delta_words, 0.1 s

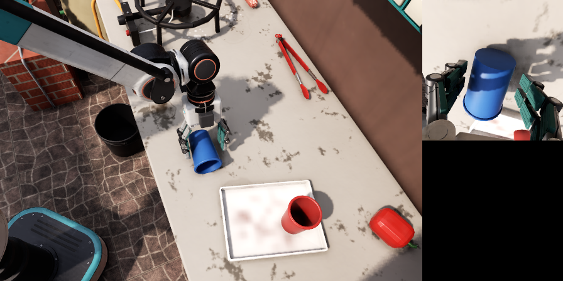R 20 729 383, 8 95 -29, 96 1 29, 88. Camera 770, 5 88 48, 100 -5 0

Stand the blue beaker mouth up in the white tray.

R right 2 up 1 near 7 tipaway 9 tipleft 3
